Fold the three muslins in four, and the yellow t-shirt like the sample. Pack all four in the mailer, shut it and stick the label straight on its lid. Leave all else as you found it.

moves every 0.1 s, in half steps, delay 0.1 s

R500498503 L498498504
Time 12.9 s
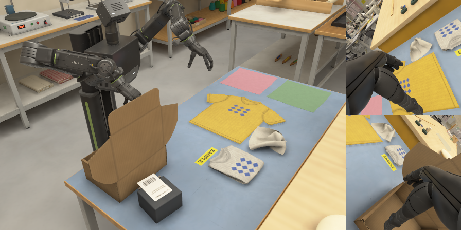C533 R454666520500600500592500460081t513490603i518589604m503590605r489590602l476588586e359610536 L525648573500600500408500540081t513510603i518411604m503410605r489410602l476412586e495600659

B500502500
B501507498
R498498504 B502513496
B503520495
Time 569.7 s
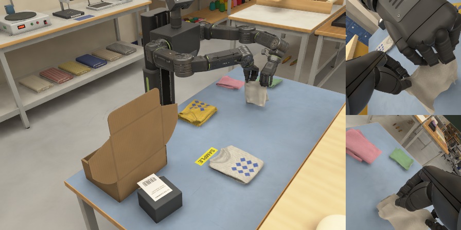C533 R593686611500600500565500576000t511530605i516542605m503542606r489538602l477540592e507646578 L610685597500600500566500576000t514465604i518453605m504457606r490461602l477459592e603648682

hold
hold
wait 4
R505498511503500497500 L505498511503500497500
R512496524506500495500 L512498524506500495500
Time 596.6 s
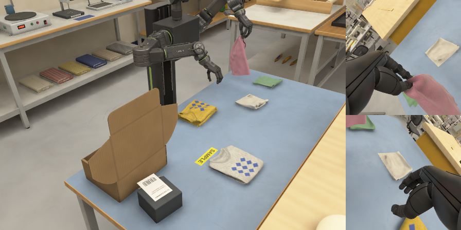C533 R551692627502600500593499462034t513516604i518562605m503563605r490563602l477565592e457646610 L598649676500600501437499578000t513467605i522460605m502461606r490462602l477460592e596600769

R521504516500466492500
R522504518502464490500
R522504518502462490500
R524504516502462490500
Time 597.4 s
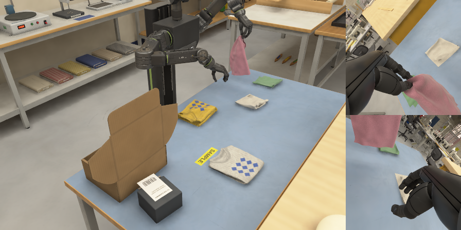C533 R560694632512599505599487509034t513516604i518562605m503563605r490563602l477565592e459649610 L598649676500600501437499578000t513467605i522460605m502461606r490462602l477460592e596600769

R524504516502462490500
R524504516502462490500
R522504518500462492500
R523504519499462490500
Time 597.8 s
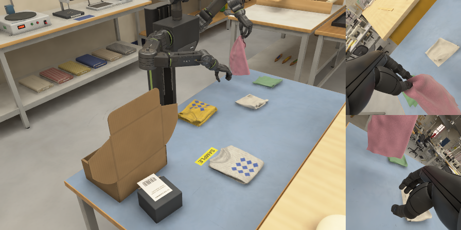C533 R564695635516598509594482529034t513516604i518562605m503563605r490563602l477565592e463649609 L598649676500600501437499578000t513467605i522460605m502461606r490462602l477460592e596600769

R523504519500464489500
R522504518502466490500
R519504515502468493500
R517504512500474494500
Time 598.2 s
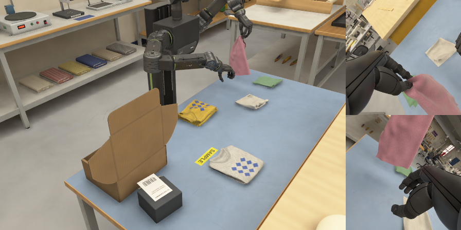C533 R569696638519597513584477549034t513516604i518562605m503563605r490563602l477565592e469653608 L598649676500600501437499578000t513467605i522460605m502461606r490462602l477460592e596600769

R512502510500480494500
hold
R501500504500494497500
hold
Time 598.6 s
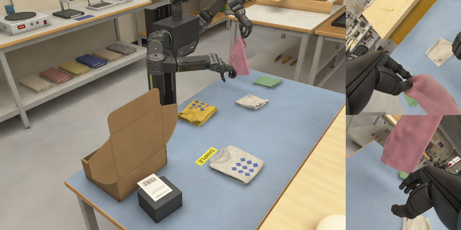C533 R571696640520597516575474560034t513516604i518562605m503563605r490563602l477565592e473656608 L598649676500600501437499578000t513467605i522460605m502461606r490462602l477460592e596600769

hold
hold
R499498501503504503500t500497500i500503500m500503500r500503500l500502500 L501498501500504500500
R497494503505508506500t500491500i500509500m500508500r500508500l500508500 L501498501500510500500
R496492504510514507500t500490500i500510500m500510500r500510500l500510500 L503496500499516499500
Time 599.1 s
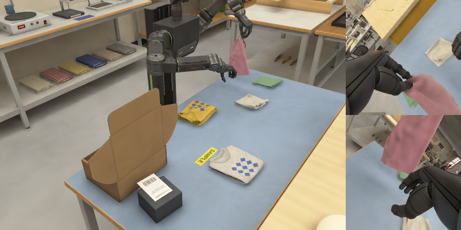C533 R571696640520596517575474561034t513516604i518562605m503563605r490563602l477565592e473656608 L598649676500600501437499578000t513467605i522460605m502461606r490462602l477460592e596600770

R496490504511518509500e496484498 L501496499499522499500
R494488505514520512500 L501496499500526500500
R493486504517522512500 L504494499500528500500
R494486505518522513500 L504494499499530501500
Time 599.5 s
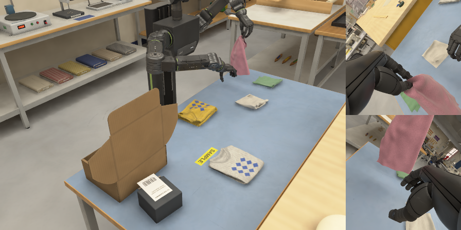C533 R571695640517596521582474551054t513506604i518573605m503573605r490573602l476576592e472654608 L599649676500600501448500585000t513467605i522460605m502461606r490462602l477460592e598602771

R496486504518522513500 L504496499499530501500
R496488504518522513500 L504496499499530501500
R496488504517524512500 L506496497500530500500
R494488503517524512500 L504494496500530500500
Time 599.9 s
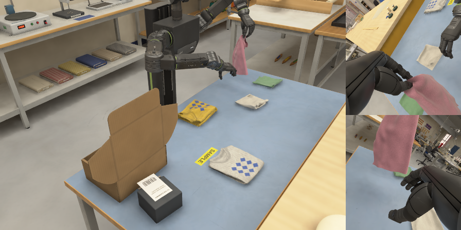C533 R570692641512594530590477536055t513506604i518573605m503573605r490573602l476576592e471652608 L600648675500600500465500594000t513467605i522460605m502461606r490462602l477460592e602607772

R494488503517524512500 L503494497500530500500e513516496
R494490503518522513500 L503494497499530499500
R497488503518522513500 L504496499499530499500
R499490501519522512500 L504496499499530501500
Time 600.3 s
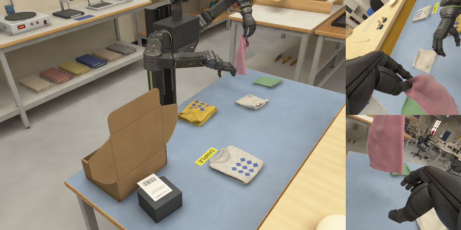C533 R569691642510592539596481519055t513506604i518573605m503573605r490573602l476576592e469650608 L601647674500600500483500599000t513467604i522460605m502461606r490462602l477460592e604610772

R499490501518524510500 L504496499499530501500
R499490501520524506500 L503496497500530500500
R499490501520524503500 L503496497500528500500
R500492503520524501500 L503496497500528500500
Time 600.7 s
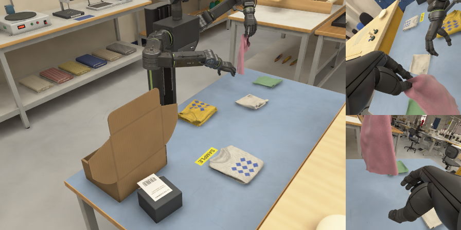C533 R569689642511587548599486503055t513506604i518573605m503573605r490573602l476576592e468649608 L602647673500600500502500600000t513467604i522460605m502461606r490462602l477460592e607614770

R501492504521524499500e487496501 L503496497500530500500
R501492507521522499500e487494501 L504498499500530500500
R501492507523522501500e490492501 L503498497500530500500
R503494509523524501500 L504496499500528500500
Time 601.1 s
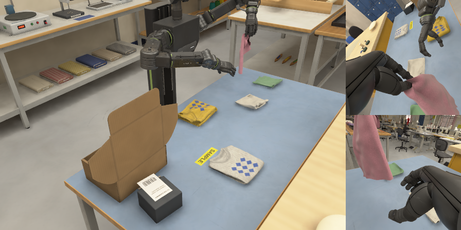C533 R569687643518580557598487487055t513506604i518573605m503573605r490573602l476576592e465649609 L602646672500600500520500598000t513467604i522460605m502461606r490462602l477460592e609617768

R505494509523524501500 L503496497500528500500
R507494510520524501500 L503496497499528501500
R505494511520522501500 L503496497500530500500
R507494513520524501500 L504496499500530500500
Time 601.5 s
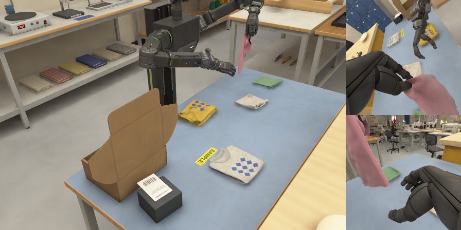C533 R571686644527572564595491471055t513506604i518573605m503573605r490573602l476576592e464647609 L603646672500600500537500593000t513467604i522460605m502461606r490462602l477460592e611620765

R507494513521524499500 L504498499500530500500e501508475
R507494513520522501500 L503498497500526500500
R505494514520520501500e507486502 L503498497500524500500
R504496510516516502500 L501496499500520500500
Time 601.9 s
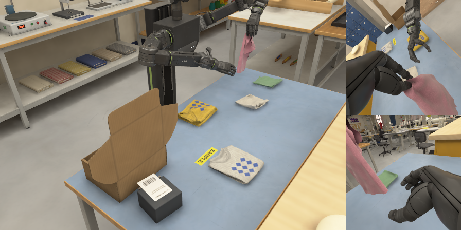C533 R572685646536563568590496456055t513506604i518573605m503573605r490573602l476576592e464644609 L604645671500600500554500584000t513467604i522460605m502461606r490462602l477460592e611621760

R503496509511512500500 L501498499500516500500
R503498506506508500500
hold
hold
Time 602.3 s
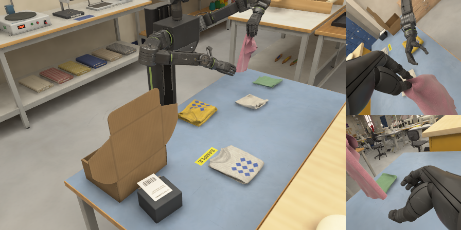C533 R573684647542558570586500449055t513506604i518573605m503573605r490573602l476576592e464644609 L605645670500600500562500578000t513467604i522460605m502461606r490462602l477460592e611622757

hold
hold
hold
hold
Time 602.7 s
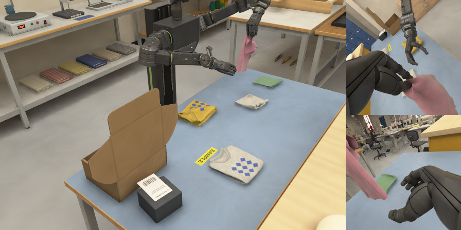C533 R573684647542558570586500448055t513506604i518573605m503573605r490573602l476576592e464645609 L605645670500600500563500578000t513467604i522460605m502461606r490462602l477460592e611622757

hold
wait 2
R504502507500502500500
R508504512500504500500
R516506518500506500500
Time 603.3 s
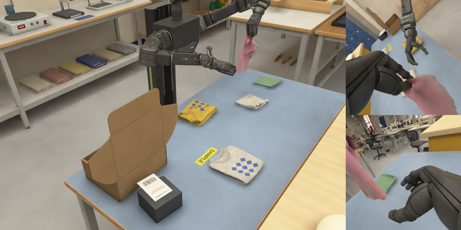C533 R574684647543558570585500448055t513506604i518573605m503573605r490573602l476576592e464645609 L605645670500600500562500578000t513467604i522460605m502461606r490462602l477460592e611622757

R521508522501506499500
R526510525501508499500
R527510526501510499500
R527510526500512500500
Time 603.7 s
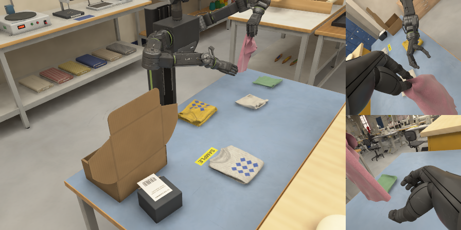C533 R577686651545558568583500445055t513506604i518573605m503573605r490573602l476576592e468650608 L605645670500600500562500578000t513467604i522460605m502461606r490462602l477460592e611622757

R525508523500510500500
R522508521501508499500
R515506516501506499500
R510502510
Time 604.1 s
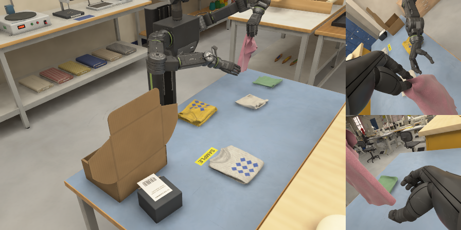C533 R582688655549557566580501440055t513506604i518573605m503573605r490573602l476576592e475656608 L605645670500600500562500578000t513467604i522460605m502461606r490462602l477460592e611622757

R503500506
hold
hold
hold
hold
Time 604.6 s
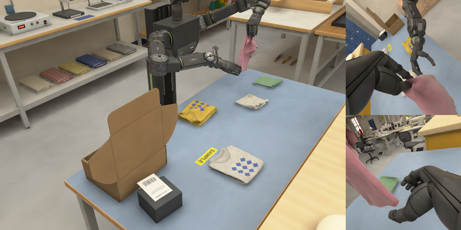C533 R584688656550557565579501439055t513506604i518573605m503573605r490573602l476576592e476657608 L605645670500600500562500578000t513467604i522460605m502461606r490462602l477460592e611622757

hold
R497500500
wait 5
R501502504e510498502
R504504510e511500500
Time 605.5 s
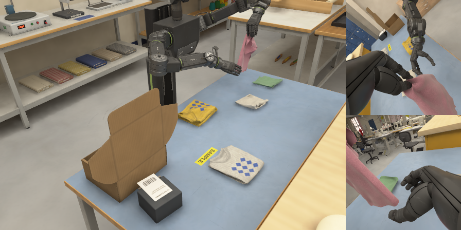C533 R584688656550557565579501439055t513506604i518573605m503573605r490573602l476576592e476657608 L605645670500600500562500578000t513467604i522460605m502461606r490462602l477460592e611622757

R508506514e517502501
R509508516
R512510519497500500500
R513512520
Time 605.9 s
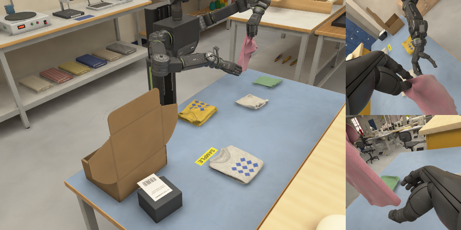C533 R585690658550557565579500439055t513506604i518573605m503573605r490573602l476576592e478658608 L605645670500600500562500578000t513467604i522460605m502461606r490462602l477460592e611622757

R513512520
R512512519
R509510516
R507508513
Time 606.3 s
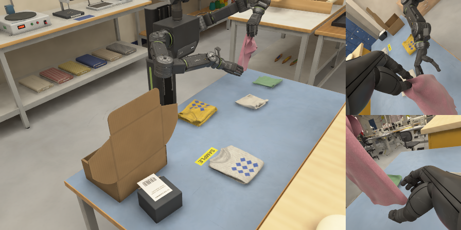C533 R588692661550558564579500439055t513506604i518573605m503573605r490573602l476576592e483660609 L605645670500600500562500578000t513467604i522460605m502461606r490462602l477460592e611622757

hold
R501500504
hold
hold
hold
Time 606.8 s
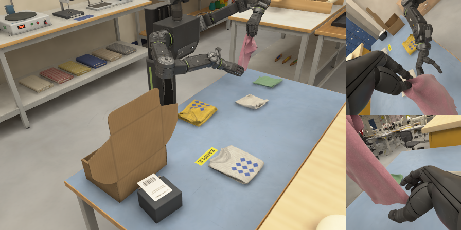C533 R589693662550558564579500439055t513506604i518573605m503573605r490573602l476576592e484662609 L605645670500600500562500578000t513467604i522460605m502461606r490462602l477460592e611622757

Rt500506500i499495500m500495500r500495500l500495500
hold
Rt500506500i500495500m500495500r500495500l500496500
Rt500505500i500495500m500495500r500495500l500496500
Rt500504500i500495500m500495500r500495500l500495500
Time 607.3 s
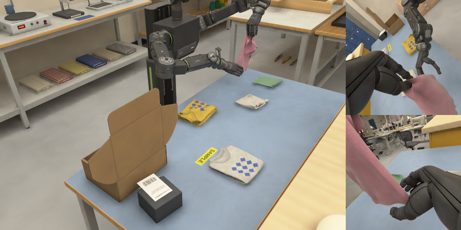C533 R589693662550558564579500439043t513512604i518567605m503568606r490568602l477570592e484662609 L605645670500600500562500578000t513467604i522460605m502461606r490462602l477460592e611622757

Rt500504500i500495500m500495500r500495500
Rt500504500i500495500m500494500r500495500l500496500
Ri500495500m500494500r500495500l500495500
Rt500503500i500494500m500494500r500495500l500495500
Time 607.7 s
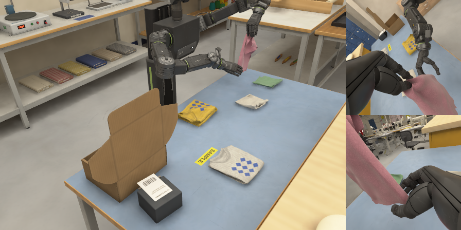C533 R589693662550558564579500439032t513517604i517561605m503561606r490562602l477564592e484662609 L605645670500600500562500578000t513467604i522460605m502461606r490462602l477460592e611622757

Rt500503500i500494500m500494500r500495500l500495500
Rt500504500i500494500m500494500r500495500l500495500
Ri500494500m500494500r500495500l500495500
Rt500504500i500494500m500494500r500495500l500495500
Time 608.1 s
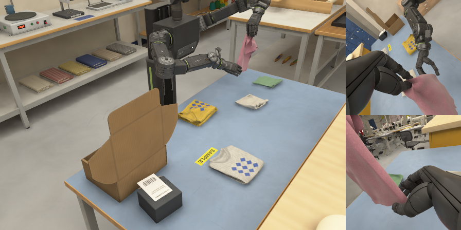C533 R589693662550558564579500439020t513520604i517554606m503553606r490555602l476557592e484662609 L605645670500600500562500578000t513467604i522460605m502461606r490462602l477460592e611622757

Rt500504501i500494500m500494500r500495500l501494500
Rt499504500i500494499m500494499r500495500l501494500
Rt499505500i500494500m500494500r500494500l500494500
Rt500506500i500495500m500494500r500494500l500495500
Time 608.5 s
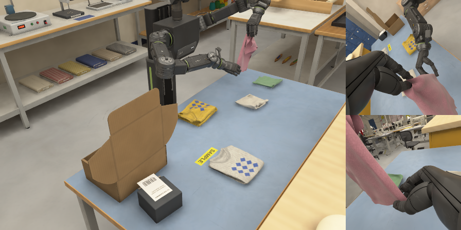C533 R589693662550558564579500439008t513525605i517546605m503546605r490549602l477550592e484662609 L605645670500600500562500578000t513467604i522460605m502461606r490462602l477460592e611622757

Rt500505500i500494499m500495500r500494500l500495500
Rt500506500i500494498m500495500r500494500l500494500
Rt500506500r500494500l500494500
Rt500507499
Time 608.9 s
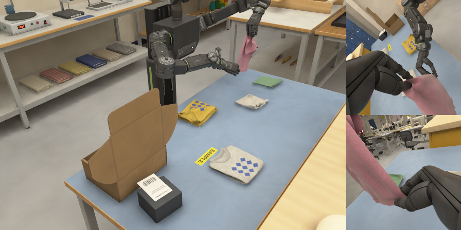C533 R589693662550558564579500439000t513529605i518541605m503540606r489541603l476543592e484662609 L605645670500600500562500578000t513467604i522460605m502461606r490462602l477460592e611622757

Rt500509499
Rt500509497i499497499m501497498
Rt501516494i499493497m501495497
Rt502523490i498488495m501493496
